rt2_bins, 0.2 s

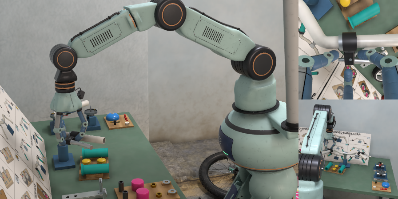R 626 149 163, 1 6 -100, -49 87 4, 41, tips 0 -28 146, 25 14 147, -25 14 147. Base. Camera 575 1472 733, -14 -93 -33, -99 16 -1

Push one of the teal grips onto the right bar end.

0 124 122 140 129 119 124 182 128 128 128 128 128 128 128 128 128 128 128 128
